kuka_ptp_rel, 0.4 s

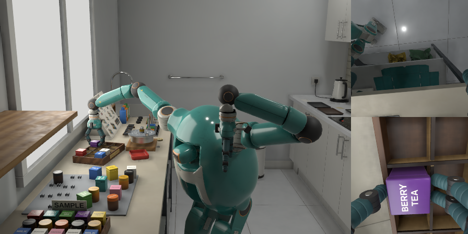R joints 83 122 -108 67 -51 68 7, 211 -765 58, 1 1 -100, -58 82 0, 50, tips 0 -34 145, 12 33 147, -12 33 147. L joints 127 117 -71 129 -53 110 88, 267 359 272, -1 0 -100, 76 65 0, 126, tips 0 75 145, 12 -74 147, -12 -74 147. Torso joints 441. Base. Camera 1205 1229 722, -61 -76 -23, -78 63 0

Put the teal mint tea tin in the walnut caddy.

R: PTP_REL {A1 0.67, A2 2.74, A3 6.92, A4 -0.06, A5 -4.29, A6 6.88, A7 1.90}
R: GRIP(57.9)
R: SET_thumb({thumb_x 0.0, thumb_y -4.6, thumb_z 0.0})
R: SET_index({index_x 0.0, index_y 3.5, index_z 0.0})
R: SET_middle({middle_x 0.0, middle_y 3.5, middle_z 0.0})
L: PTP_REL {A1 0.07, A2 0.01, A3 0.07, A4 -0.02, A5 0.06, A6 0.07, A7 0.03}
